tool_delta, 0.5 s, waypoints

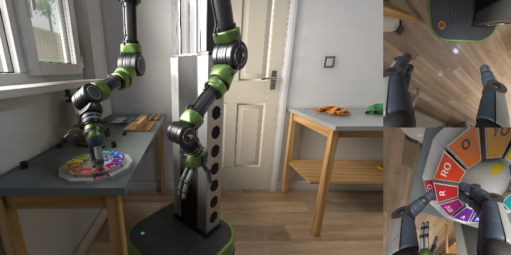R -312 313 649, 0 100 2, -51 -2 86, 46, tips 0 -32 145, 12 31 147, -12 31 147. L 17 423 704, 0 100 0, 74 0 68, 126, tips 0 75 145, 12 -74 147, -12 -74 147. Base. Camera 1089, 0 26 96, 100 1 0

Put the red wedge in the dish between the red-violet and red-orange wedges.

R503514434500500500538t500481500i500519500m500519500 L500500500 B500500500
